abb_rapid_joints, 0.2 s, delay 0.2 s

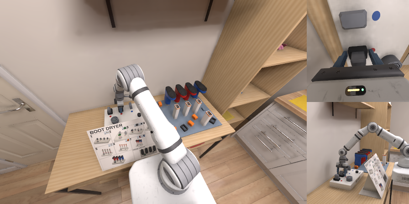R joints -18 53 84 15 40 97, 649 234 72, 0 17 -99, -100 0 0, 68. Torso joints 581. Base. Head -17 47. Camera 0 127 792, 65 -20 -73, -29 -96 0
MoveAbsJ [-18.4,53.4,84.1,14.6,40.4,97.3], vmax, fine, tool0;
g_MoveTo 68.0;
Set_torso [581.4];
Set_base [0.0,0.0,0.0];
Set_head [-17.0,47.1];

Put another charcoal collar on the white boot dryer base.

MoveAbsJ [-18.1,48.4,85.2,13.6,44.2,98.3], vmax, fine, tool0;
g_MoveTo 54.0;
Set_base [0.2,0.0,0.0];
